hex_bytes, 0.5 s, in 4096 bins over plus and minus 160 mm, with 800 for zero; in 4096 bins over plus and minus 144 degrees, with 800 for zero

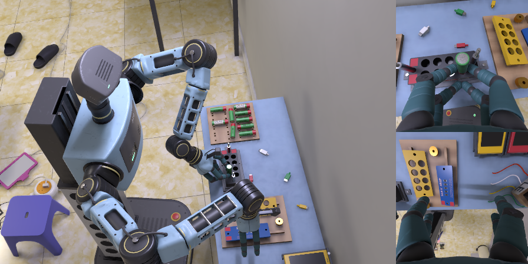R 35 1257 565, 0 100 0, 8 0 -100, 112, tips 19 -66 131, 19 66 131, -19 66 131, -19 -66 131. L -32 1363 838, 64 77 -3, -5 1 -100, 14, tips 19 16 131, 19 -15 130, -19 -7 131, -19 6 131. Base. Camera 1411, -7 80 60, 100 9 0

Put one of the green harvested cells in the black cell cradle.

8008008008008008000008008008008008008008008008008008008007C68008317FE784800FFF800800800800800800800800800800800800800800800
